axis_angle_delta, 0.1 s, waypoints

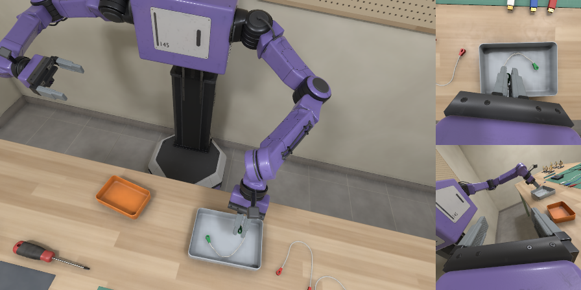R 392 -266 237, 5 100 -7, 97 -6 -24, 94. L 662 309 77, 47 -3 -88, -18 -98 -7, 10. Camera 909 223 745, -61 -3 -79, -18 98 10

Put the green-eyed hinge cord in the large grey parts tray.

right position: 0.0 0.0 0.0
left position: 1.3 -2.5 -3.7; gripper: 0.0
